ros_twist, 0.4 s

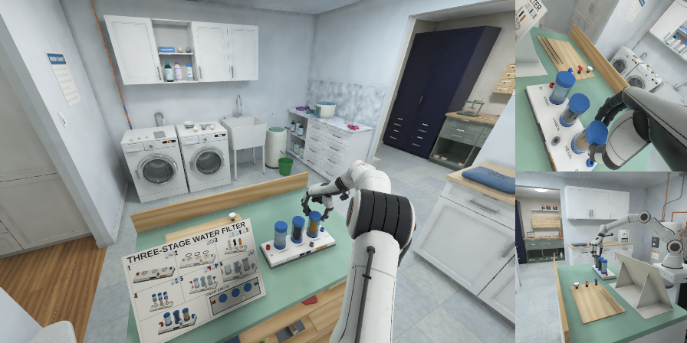R 688 -273 1019, 0 1 -100, 76 65 1, 49, tips 21 28 176, 34 99 178, 9 98 178, -14 57 87, -30 57 78. Base. Camera 31 136 1644, 86 -18 -48, -20 -98 0

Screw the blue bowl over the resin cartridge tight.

twist: {linear: {x: 0.002, y: -0.001, z: 0.000}, angular: {x: 0.00, y: 0.01, z: -1.35}}
gripper: {position: 0.035}
thumb: {thumb_x: 0.000, thumb_y: 0.000, thumb_z: 0.000}
index: {index_x: 0.000, index_y: 0.000, index_z: 0.000}
middle: {middle_x: 0.000, middle_y: 0.000, middle_z: 0.000}
ring: {ring_x: -0.002, ring_y: 0.002, ring_z: -0.013}
little: {little_x: -0.002, little_y: 0.005, little_z: -0.011}
cmd_vel: {linear: {x: 0.000, y: 0.000}, angular: {z: 0.000}}
